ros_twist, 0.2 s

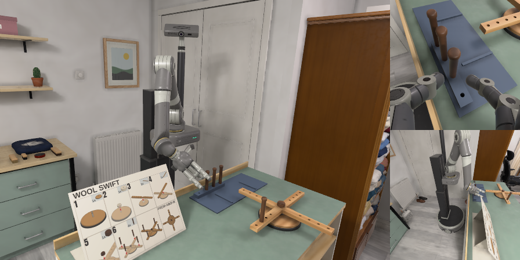R 392 -85 129, 34 67 -66, 89 -45 1, 36, tips 0 -30 175, 30 122 159, 0 29 178, -30 124 157. Base. Camera 1265 -997 710, -69 68 -25, 70 72 4

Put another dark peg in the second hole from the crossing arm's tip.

twist: {linear: {x: -0.011, y: 0.031, z: -0.046}, angular: {x: 0.00, y: 0.00, z: 0.00}}
gripper: {position: 0.036}
thumb: {thumb_x: 0.000, thumb_y: 0.000, thumb_z: 0.000}
index: {index_x: 0.000, index_y: 0.000, index_z: 0.000}
middle: {middle_x: 0.000, middle_y: 0.000, middle_z: 0.000}
ring: {ring_x: 0.000, ring_y: 0.000, ring_z: 0.000}
cmd_vel: {linear: {x: 0.000, y: 0.000}, angular: {z: 0.00}}
